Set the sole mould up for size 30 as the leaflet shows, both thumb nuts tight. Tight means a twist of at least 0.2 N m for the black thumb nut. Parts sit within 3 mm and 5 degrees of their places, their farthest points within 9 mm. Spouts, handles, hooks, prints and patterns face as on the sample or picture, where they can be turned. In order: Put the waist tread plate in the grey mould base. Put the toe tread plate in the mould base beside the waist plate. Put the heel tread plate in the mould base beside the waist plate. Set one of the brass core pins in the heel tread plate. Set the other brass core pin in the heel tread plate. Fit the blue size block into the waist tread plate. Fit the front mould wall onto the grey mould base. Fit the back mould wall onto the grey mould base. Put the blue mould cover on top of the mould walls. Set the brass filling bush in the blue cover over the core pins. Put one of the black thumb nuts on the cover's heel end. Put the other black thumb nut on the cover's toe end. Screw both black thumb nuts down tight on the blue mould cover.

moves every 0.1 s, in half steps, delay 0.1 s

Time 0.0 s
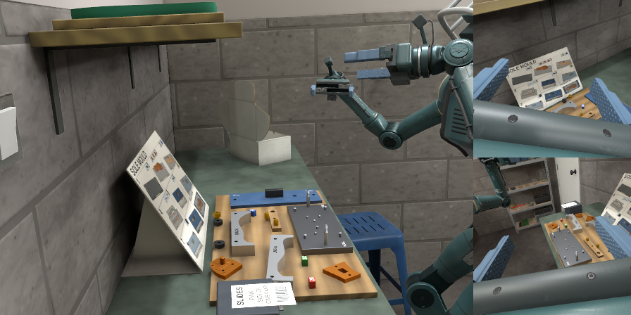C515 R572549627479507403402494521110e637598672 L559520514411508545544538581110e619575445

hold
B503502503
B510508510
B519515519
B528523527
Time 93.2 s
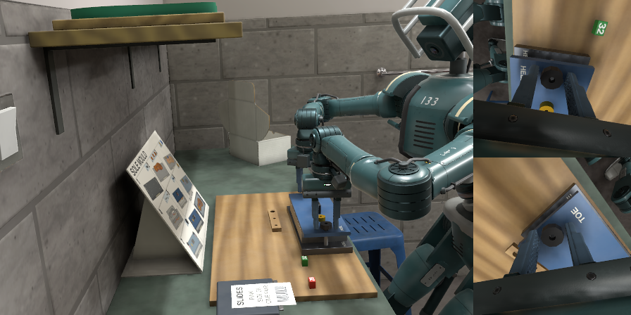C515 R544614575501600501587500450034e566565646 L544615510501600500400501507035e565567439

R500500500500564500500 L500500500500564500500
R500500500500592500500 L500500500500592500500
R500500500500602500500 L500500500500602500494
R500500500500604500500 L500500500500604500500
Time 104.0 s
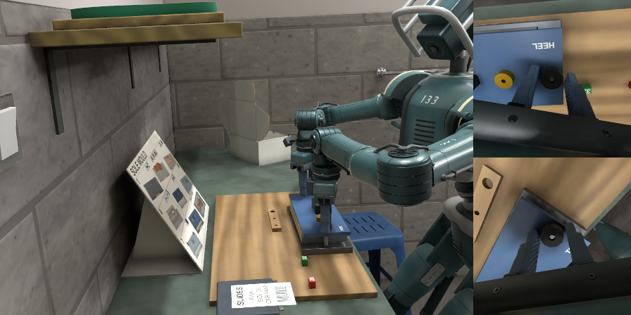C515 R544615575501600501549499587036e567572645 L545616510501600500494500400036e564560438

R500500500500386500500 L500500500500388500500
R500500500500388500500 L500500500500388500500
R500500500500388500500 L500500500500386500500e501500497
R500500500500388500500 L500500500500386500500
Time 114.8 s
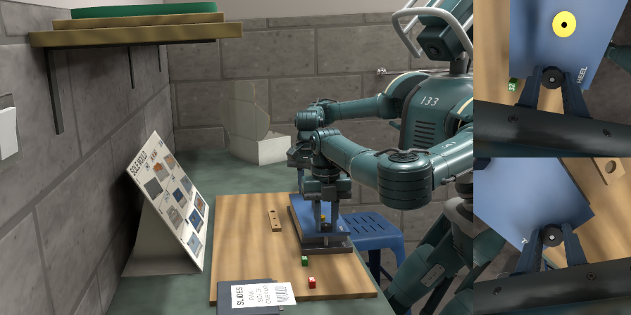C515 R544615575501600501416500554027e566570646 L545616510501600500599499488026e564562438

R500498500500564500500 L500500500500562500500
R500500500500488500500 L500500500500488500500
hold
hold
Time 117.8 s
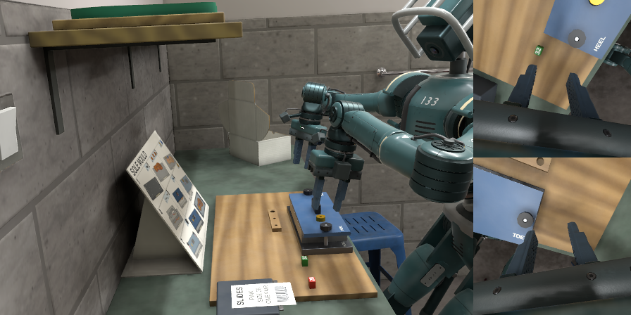C515 R540595589479598499450490586042e576561657 L541596496478597503594521526042e576554424

R492484526496512514500 L494482478508476509500
R496496516498506508500 L497494488504486507500
R498500508499502503500 Le505494497
L499502498500498500500
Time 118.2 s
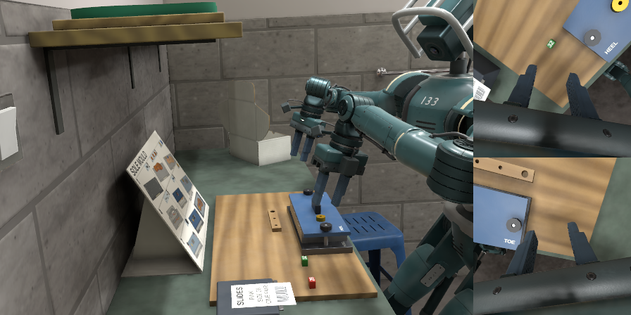C515 R539592593472596498456488589042e580560661 L541593493472596503589525539042e580554421

hold
L500500500
hold
hold
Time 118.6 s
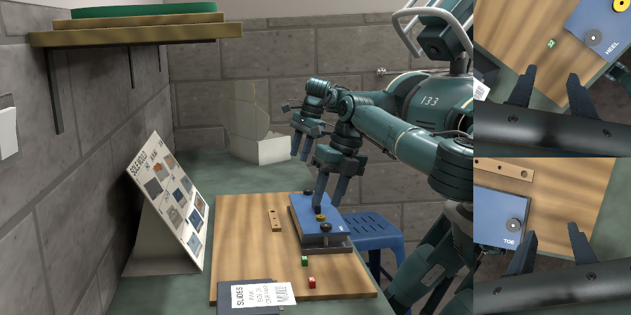C515 R539593593472596499456488589042e581560661 L541593493472596503589524539042e580553421

hold
hold
hold
hold
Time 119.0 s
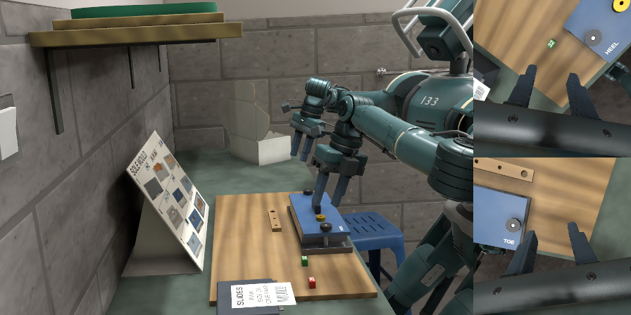C515 R539593593472596499456488589042e581560661 L541593493472596503589524539042e580553421

hold
hold
hold
hold
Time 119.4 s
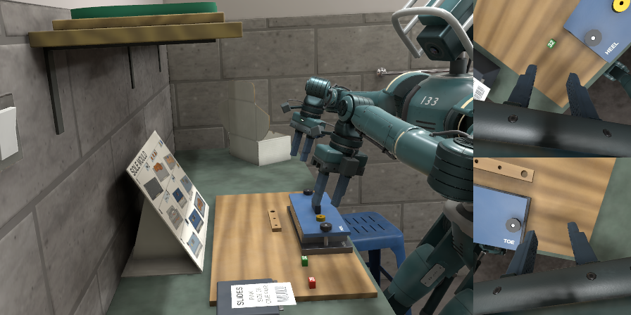C515 R539593593472596499456488589042e581560661 L541593493472596503589524539042e580553421

done
